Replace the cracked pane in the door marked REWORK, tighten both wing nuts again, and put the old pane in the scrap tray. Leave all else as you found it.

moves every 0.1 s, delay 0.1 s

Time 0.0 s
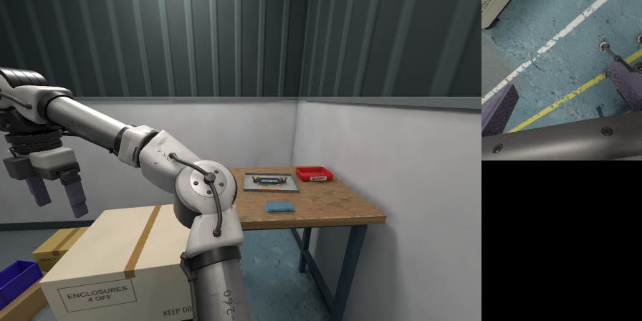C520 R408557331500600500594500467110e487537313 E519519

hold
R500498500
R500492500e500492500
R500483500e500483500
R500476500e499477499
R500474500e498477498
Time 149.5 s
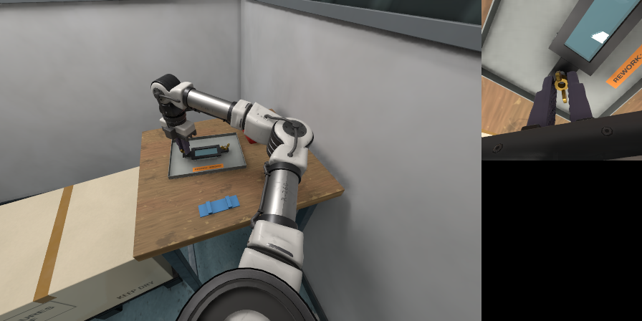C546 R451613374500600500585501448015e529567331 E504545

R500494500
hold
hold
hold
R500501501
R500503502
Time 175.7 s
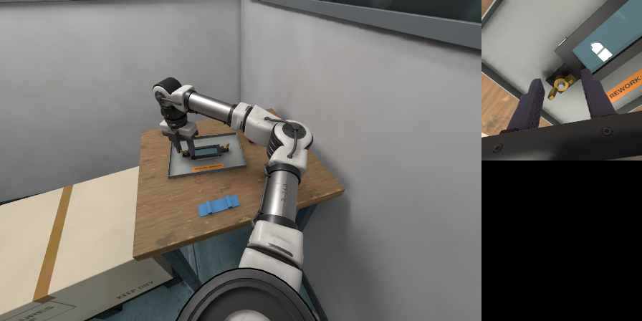C546 R451616374500600500599500490044e529569331 E504545

R500500500500440499500
R500500500501442499500
R500500500500455500500
R500500500500471500460
R500500500500486500460
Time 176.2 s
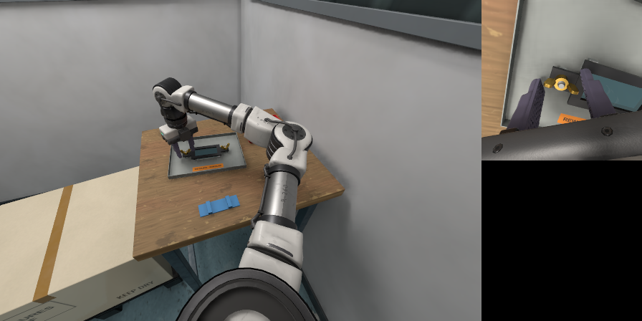C546 R451616374500600500567500575044e529570332 E504545

R500500500500495500460
hold
R500500500500500500465
hold
hold
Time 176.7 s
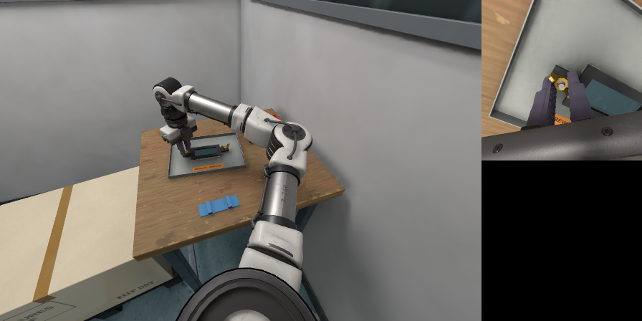C546 R451616374500600500560500580014e529570332 E504545

hold
R500500500500504500500
R500500500500524500500e500501500
R500500500500546500500
R500500500500557500500
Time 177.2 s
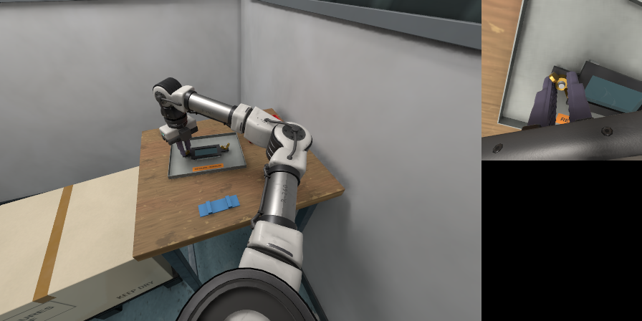C546 R451616374500600500583500556014e529570332 E504545

R500500500500559500500
R500500500500560501500e501501500
R500500501500560501500
R500500501500559500500
R500500500500559500500
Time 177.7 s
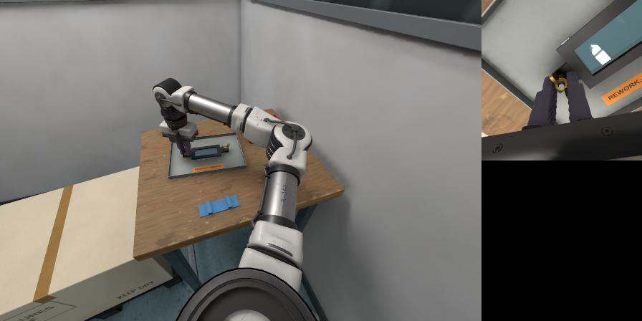C546 R451617374500600500589500454014e529569332 E504545

R501500500500560501500
R501500500500560501500
R501500500500559500500
R501500500500559500500
R501500500500560500500
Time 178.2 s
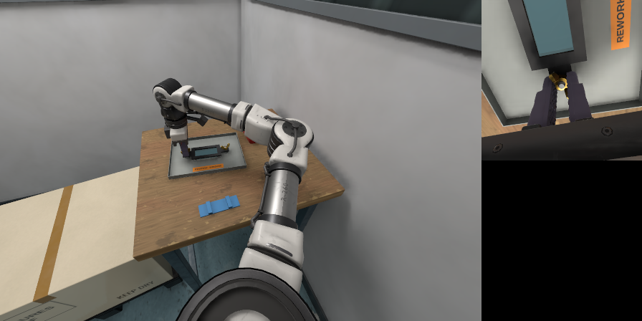C546 R451617374500600500501500400014e529567331 E504545

R501500500500560500500
R501500500500560500500e501497499
R501500500500559500500
R501500499500559501500
R501500499500560501500
